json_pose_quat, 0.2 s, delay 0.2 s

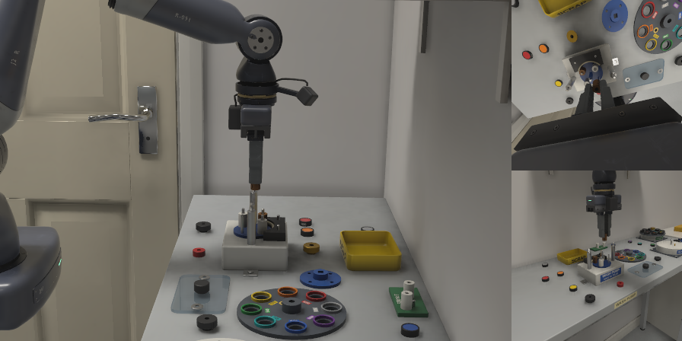R 519 43 1002, -1 0 -100, -4 -100 0, 15. Camera 499 -1178 1340, 2 96 -26, 100 -1 1
{"arm": {"position": [0.519, 0.043, 1.002], "rotation": [0.002, 1.000, -0.021, -0.004], "gripper": 0.015}}

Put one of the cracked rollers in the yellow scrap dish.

{"arm": {"position": [0.610, 0.039, 0.985], "rotation": [0.002, 1.000, -0.020, -0.004], "gripper": 0.009}}
